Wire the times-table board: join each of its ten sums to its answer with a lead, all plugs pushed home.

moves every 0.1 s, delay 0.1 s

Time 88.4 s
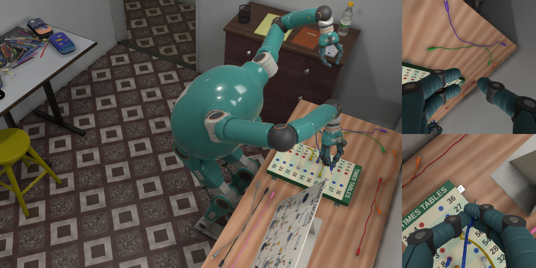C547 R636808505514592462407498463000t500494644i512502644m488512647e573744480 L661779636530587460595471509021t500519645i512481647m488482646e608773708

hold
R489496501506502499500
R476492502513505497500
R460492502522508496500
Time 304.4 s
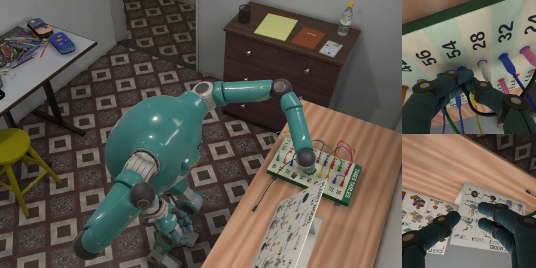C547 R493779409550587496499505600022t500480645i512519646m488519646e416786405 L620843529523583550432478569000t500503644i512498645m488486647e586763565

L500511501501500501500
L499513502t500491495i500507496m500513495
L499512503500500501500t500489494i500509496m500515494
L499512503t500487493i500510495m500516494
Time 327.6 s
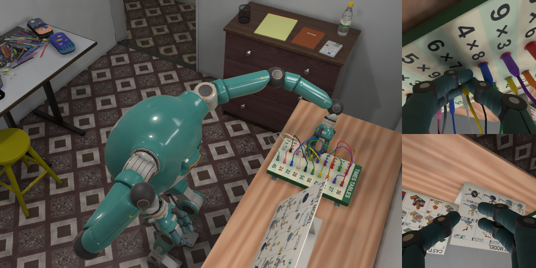C547 R493779409550587496499505600022t500480645i512519646m488519646e416786405 L635845549467582454556477420000t500503644i512497646m488485646e587776603

L499502500t500489495m500510497
L499505501501500500500t500489494
L499508502502500501500t500487493i500510495m500511496
L499511502502500501500t500485491i500512494m500512495
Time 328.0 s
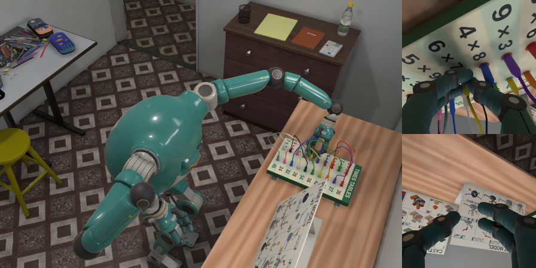C547 R493779410550587496499505600022t500480645i512519646m488519646e416786405 L635846549467583454556478420000t500503644i512497646m488486646e587776603

L498512502t500483490i500514493m500514494
L498513502502500500500t500481489i500515492m500515494
L498513502t500480488i500517491m500517493
hold
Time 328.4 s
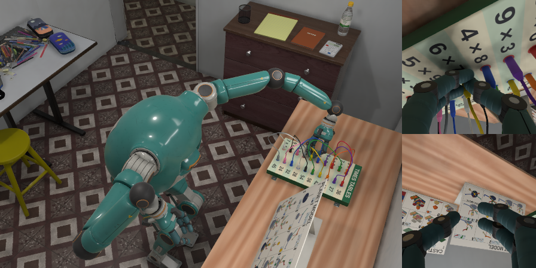C547 R493779409550587496499505600022t500480645i512519646m488519646e416786405 L635847549467583455556478420000t500502644i512498645m488487645e587777603

hold
L499506501501500500500t500482489i500514492m500515494
L500500500500500500500t500493495i500504496m500509497
L500499500t500509500i500490500m500500501
Lt500516502i500486501m500496501
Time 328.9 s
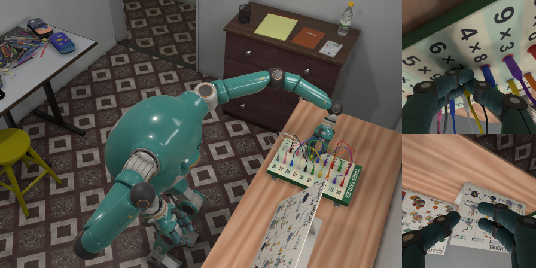C547 R493780409550587496499505600022t500480645i512519646m488519646e416786405 L635846549467583454556479420000t500503643i512498645m488487646e587777603

L500499501t500517502i500486502m500495501
L502499502t500512502m500495501
L503496504t500507501m500498500
L504492505t500506501
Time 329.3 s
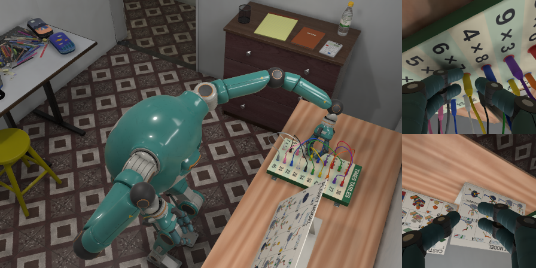C547 R493779410550587496499505600022t500480645i512519646m488519646e416786405 L635846550467583455556479420017t500517645i512484646m488482647e587776603

L505487506t500505501
L505485507t500508501i500494500m500496500
L505484507t500512500i500486500m500487500
L505485507t500518500i500479500m500479500
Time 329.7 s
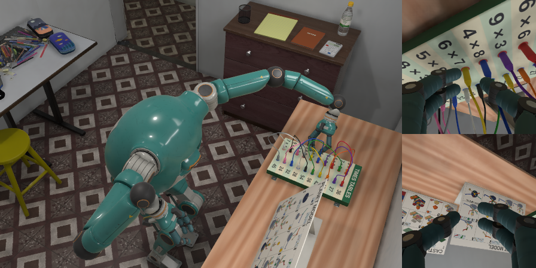C547 R493779409550587496499505600022t500480645i512519646m488519646e416786405 L637840553467583454556478420027t500524646i512481647m488480646e587775603

L504487506t500522500i500474500m500474500
L503489505t500517500
L502491504m500488500
L502493503
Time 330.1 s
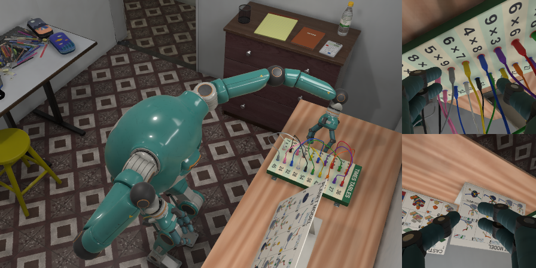C547 R493779409550587496499505600022t500480645i512519646m488519646e416786405 L639835555467583455556479420075t500547646i512455647m488455647e587774603

L502494502
L502494502
L502495502
L501496501
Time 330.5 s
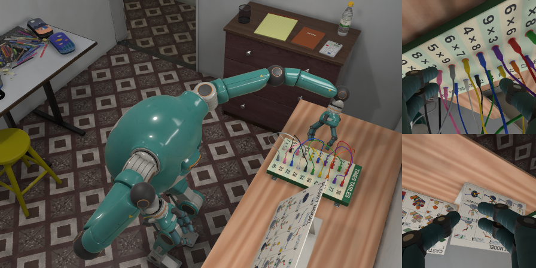C547 R493779409550587496499505600022t500480645i512519646m488519646e416786405 L640832556468583455557479420079t500549646i512453647m488452647e587773603

L501497501
L501497501
L501497501
L501496502
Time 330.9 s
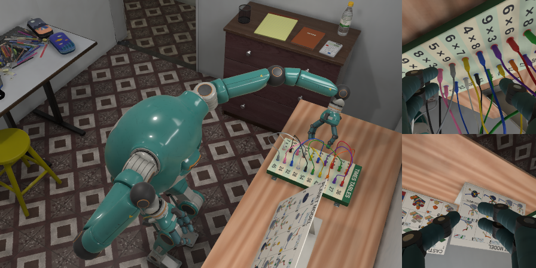C547 R493779409550587496499505600022t500480645i512519646m488519646e416786405 L640830557467583455556479420079t500549646i512453647m488452647e587773602

L502492503
L503487505
L505482507
L506478510
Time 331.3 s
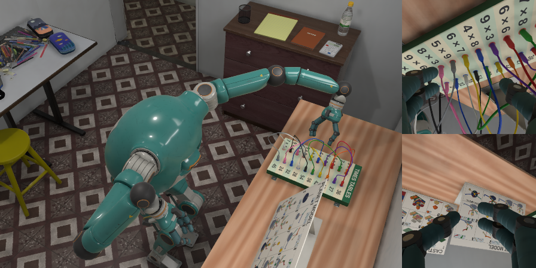C547 R493779409550587496499505600022t500480645i512519646m488519646e416786405 L641826559467583455557479420079t500549646i512453647m488452647e587772601

L508475511
L508476511
L504483509500500502500
L502488505500500501500e506510469
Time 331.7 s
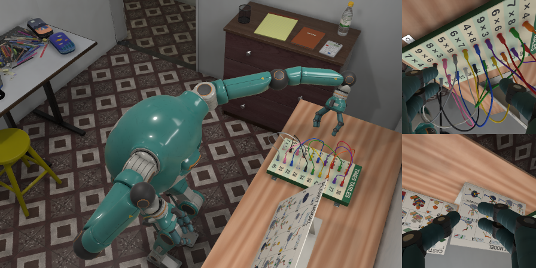C547 R493779409550587496499505600022t500480645i512519646m488519646e416786405 L645815563467583454557479421079t500549646i512453647m488452647e589772594

L501494501e502505483
L500497500500500499500
L500500500
hold
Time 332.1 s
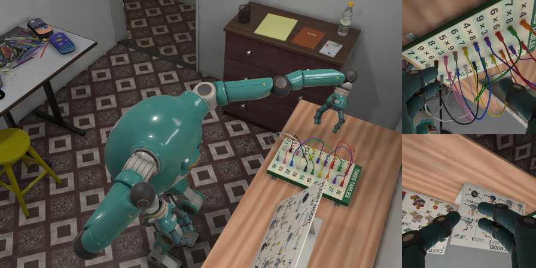C547 R493779410550587496499505600022t500480645i512519646m488519646e416786405 L645813564467583454557478421079t500549646i512453647m488452647e590775585

hold
hold
hold
hold
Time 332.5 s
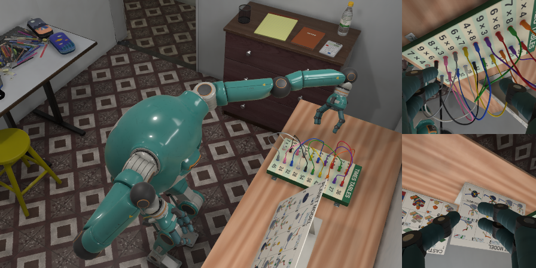C547 R493779409550587496499505600022t500480645i512519646m488519646e416786405 L645813564467583454557478420079t500549646i512453647m488452647e590775585

hold
hold
hold
hold
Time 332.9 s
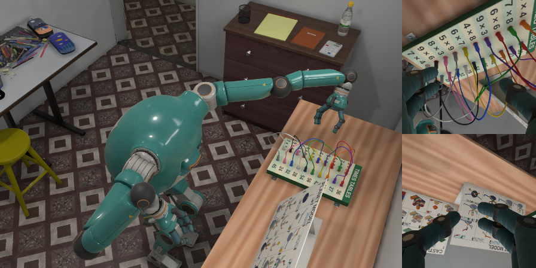C547 R493779409550587496499505600022t500480645i512519646m488519646e416786405 L645813564467583454557478420079t500549646i512453647m488452647e590775585

done
